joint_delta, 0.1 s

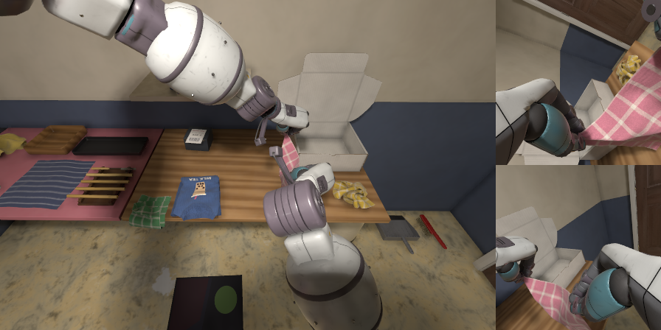R joints 27 11 -28 138 -33 -104 101, 594 -133 1066, 71 23 -66, 30 -95 0, 0, tips 21 51 154, 30 63 155, 6 58 154. L joints 134 10 -139 95 8 -11 76, 796 -134 1069, 59 -1 -81, -11 99 -9, 0, tips 19 -49 154, 30 -63 155, 6 -61 155. Torso joints 524. Base. Head 0 43. Camera 165 1 1504, 73 0 -68, 0 -100 0

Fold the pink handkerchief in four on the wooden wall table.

R499501501500501500500501t502516495i499488495m500497499 L501498499499501500501500t504482494i499513495m501506497 B500529501 E499500
